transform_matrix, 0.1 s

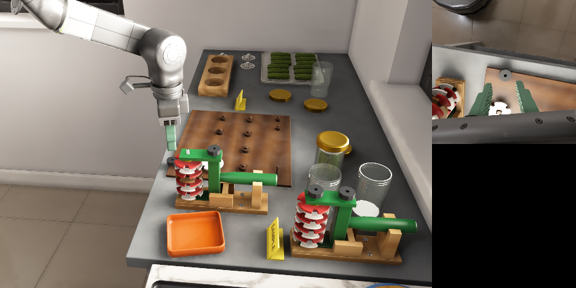R 598 -206 82, 0 0 -100, 71 71 0, 38. Base. Camera 28 -770 596, 67 50 -55, 60 -80 -1
matrix: -0.707 0.708 -0.003 0.598 0.708 0.707 0.002 -0.206 0.003 0.000 -1.000 0.082; gripper: 0.038
base: 0.000 0.000 0.000

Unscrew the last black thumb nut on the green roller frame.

matrix: -0.303 0.953 -0.002 0.594 0.953 0.303 0.003 -0.220 0.003 -0.001 -1.000 0.130
